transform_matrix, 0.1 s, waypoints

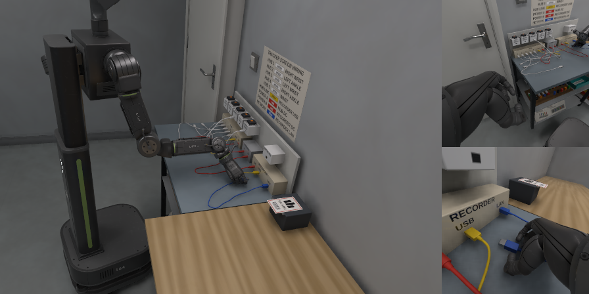R 493 -493 3, 50 -6 -87, -13 -99 -1, 17, tips 14 19 90, 14 60 91, 6 37 62, -8 34 56, -18 33 50. L 271 317 181, -14 -51 -85, -96 26 0, 11, tips 14 -23 90, 14 -56 91, 5 -36 62, -9 -34 56, -18 -33 50. Base. Camera -306 -1390 843, 51 70 -49, 83 -54 10
right matrix: 0.858 -0.130 0.496 0.493 -0.115 -0.992 -0.060 -0.493 0.500 -0.005 -0.866 0.003; gripper: 0.017; thumb: 0.014 0.019 0.090; index: 0.014 0.060 0.091; middle: 0.006 0.037 0.062; ring: -0.008 0.034 0.056; little: -0.018 0.033 0.050
left matrix: -0.223 -0.965 -0.140 0.271 -0.819 0.263 -0.511 0.317 0.529 0.001 -0.848 0.181; gripper: 0.011; thumb: 0.014 -0.023 0.090; index: 0.014 -0.056 0.091; middle: 0.005 -0.036 0.062; ring: -0.009 -0.034 0.056; little: -0.018 -0.033 0.050
base: 0.000 0.000 0.000

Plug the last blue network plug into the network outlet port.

right matrix: 0.857 -0.127 0.499 0.494 -0.113 -0.992 -0.058 -0.493 0.503 -0.007 -0.864 0.000; gripper: 0.016; index: 0.014 0.060 0.092; little: -0.017 0.033 0.050
left matrix: -0.223 -0.965 -0.139 0.271 -0.819 0.263 -0.510 0.317 0.529 0.000 -0.849 0.181; gripper: 0.010; thumb: 0.015 -0.023 0.090
